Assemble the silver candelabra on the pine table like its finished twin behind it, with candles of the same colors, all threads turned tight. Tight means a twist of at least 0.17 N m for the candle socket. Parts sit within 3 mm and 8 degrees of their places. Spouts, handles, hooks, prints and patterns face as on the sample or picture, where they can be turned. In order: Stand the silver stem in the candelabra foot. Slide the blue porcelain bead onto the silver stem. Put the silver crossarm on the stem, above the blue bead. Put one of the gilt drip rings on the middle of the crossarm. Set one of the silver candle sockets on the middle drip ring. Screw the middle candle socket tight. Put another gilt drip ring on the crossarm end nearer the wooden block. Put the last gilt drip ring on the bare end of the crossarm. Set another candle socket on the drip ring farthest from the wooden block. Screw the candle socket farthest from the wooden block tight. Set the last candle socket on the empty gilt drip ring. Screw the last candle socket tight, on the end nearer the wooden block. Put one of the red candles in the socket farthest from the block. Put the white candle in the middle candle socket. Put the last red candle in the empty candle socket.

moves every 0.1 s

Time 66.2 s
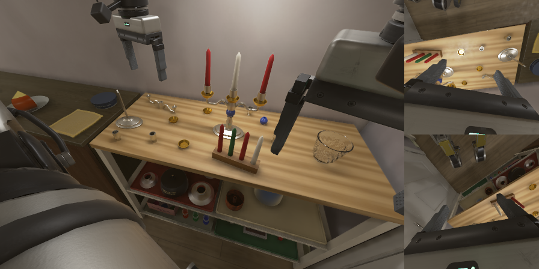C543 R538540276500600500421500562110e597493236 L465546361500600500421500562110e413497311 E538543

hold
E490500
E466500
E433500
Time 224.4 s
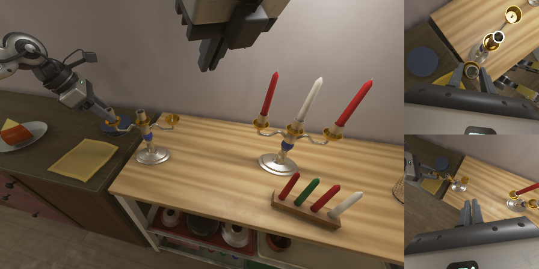C543 R503528320476583551590500543005e588493291 L435575350537591520548500412036e388531272 E495543

R475543498502496501500 L498501499491500518500e518483520
R474545499502496501500 L498501499491500517500
R475545500502495502500 L498500500491500517500
R475545503502495502500e479516516 L498501500490500517500
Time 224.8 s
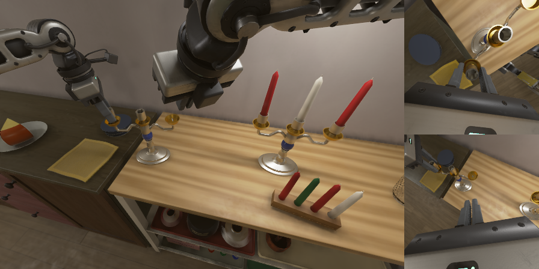C543 R492547320471581551587500549005e579499299 L434575350512599507548500412036e396525281 E495543

R476545506501496501500 L498501499493512514483
R477544508501496501500 L499501499498532507500
R477545510502496502500 L499500500500546501500
R478544513502495502500 L499500500500551500500
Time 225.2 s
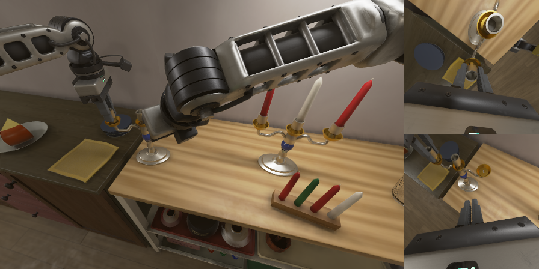C543 R481568323466579551584501554005e569509305 L434575350500600500508500400024e401523285 E495543

R479543516502495501500e482528510 L499500500500551501500
R480543518502496501500e482527508 L499500500500551500490
R480543520502496501500e482527506 L499500500500551500500
R482542523502496501500e483528504 L499500500500551500500
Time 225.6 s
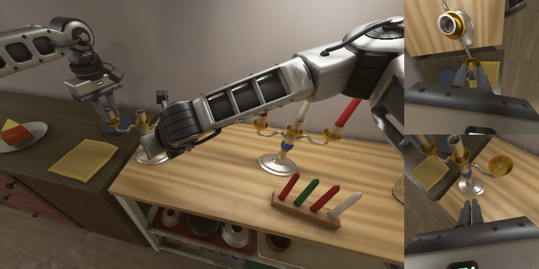C543 R472587331461577551580500560005e561522309 L434575350500600500436500423024e401524285 E495543

R482541524502496502500 L499500500501552500500
R483541525502496502500 L499500500501552500500
R485536523502496501500 L500500500500551500500e500498500
R489527519502497501500 L500500501501551500500
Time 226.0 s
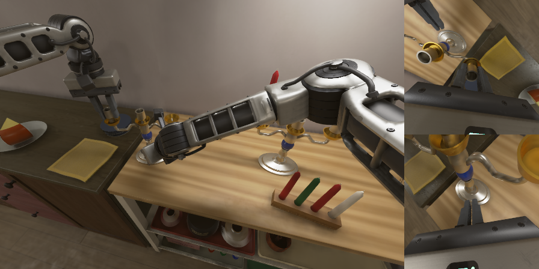C543 R464605340457575550576500565005e554534310 L434575349500600499400500491024e401524285 E495543

R493518513 L500500501501528500512
R496513507 L500500501500485500500
R497509504 L500500500500456500500
R498508503 L500500499501447500500
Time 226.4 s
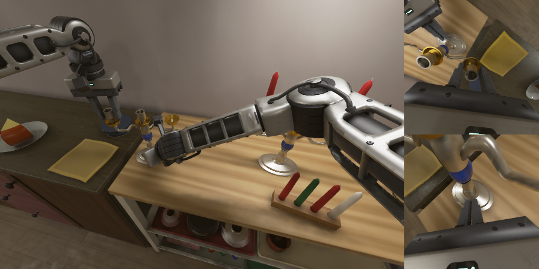C543 R462612344456574550575500566005e551540309 L434575350500600499401500483036e401525286 E495543

R499507502 L500500500501446500500
R499506502 L500500500500446500500
L501500500500446499500e501495501
R500501501 L500500500500446500500
